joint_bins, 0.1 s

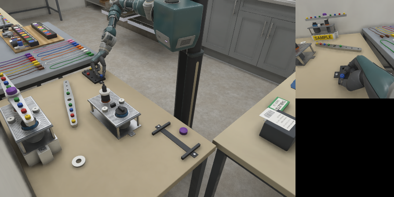R joints 73 79 -107 131 17 -21 111, 419 -122 829, 3 67 -74, 100 -3 1, 4, tips 14 33 125, 16 60 126, 7 44 67, -10 41 60, -22 40 54. Torso joints 624. Base. Camera 666 937 1458, -36 -71 -60, -89 46 -1

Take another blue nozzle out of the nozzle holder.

127 128 128 128 126 128 129 0 128 128 128 128 128 128 128 128 128 128 128 128 128 128 128 128 128 128 128
